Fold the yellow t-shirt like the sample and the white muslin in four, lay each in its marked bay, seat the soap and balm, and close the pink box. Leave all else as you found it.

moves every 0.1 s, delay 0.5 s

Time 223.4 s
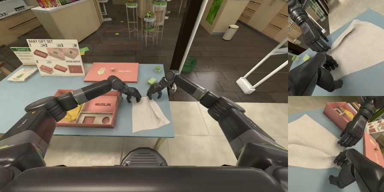C553 R518648359507600500400507497040t515519624i521574626m504574625r487574622l472577609e584593302 L478648352492600500403492477040t515481624i521426625m504426625r488425621l472423609e401587299 E500552

L500501499
L500502499
L500503499
L499503500
hold
L499503499500500500500
Li500500501
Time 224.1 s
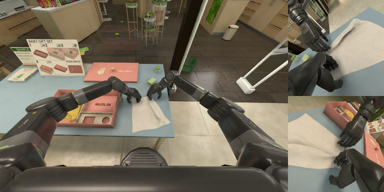C553 R518648359507600500400507497040t515519624i521574626m504574625r487574622l472577609e584593302 L478649352492600500403492476040t515481624i521426625m504426625r488425621l472423609e401588299 E500552

hold
hold
hold
hold
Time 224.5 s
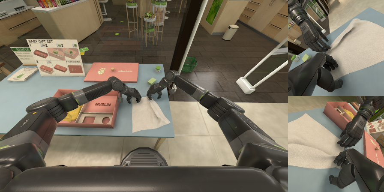C553 R518648359507600500400507497040t515519624i521574626m504574625r487574622l472577609e584593302 L478649352493600500403493477040t515481624i521426625m504426625r488425621l472423609e401588299 E500552

hold
L499503499
R500502500
Li500499500
R500503499
hold
R501503499
Li500499500
R500503500
